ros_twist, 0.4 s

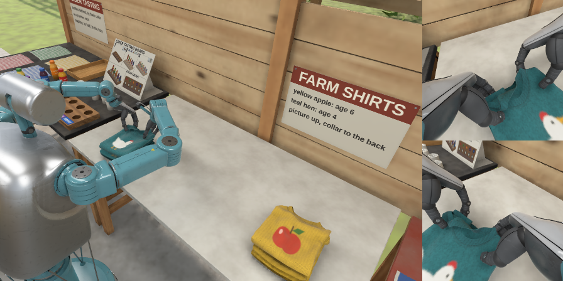R 615 -53 71, -39 36 -85, 92 12 -38, 36, tips 15 21 124, 21 72 125, 4 72 125. L 616 59 70, -40 -36 -85, -92 11 38, 37, tips 15 -21 124, 21 -73 125, 4 -73 125. Base. Camera -251 -847 906, 71 36 -60, 48 -87 4

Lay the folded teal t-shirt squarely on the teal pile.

right_twist: {linear: {x: 0.014, y: 0.001, z: 0.004}, angular: {x: -0.01, y: -0.18, z: 0.00}}
right_gripper: {position: 0.048}
right_thumb: {thumb_x: 0.001, thumb_y: -0.010, thumb_z: 0.000}
right_index: {index_x: 0.000, index_y: 0.011, index_z: 0.000}
right_middle: {middle_x: 0.000, middle_y: 0.013, middle_z: 0.000}
left_twist: {linear: {x: 0.013, y: -0.002, z: 0.001}, angular: {x: 0.01, y: -0.19, z: 0.00}}
left_gripper: {position: 0.049}
left_thumb: {thumb_x: -0.001, thumb_y: 0.011, thumb_z: 0.000}
left_index: {index_x: 0.000, index_y: -0.013, index_z: 0.000}
left_middle: {middle_x: 0.000, middle_y: -0.011, middle_z: 0.000}
cmd_vel: {linear: {x: 0.000, y: 0.000}, angular: {z: 0.000}}
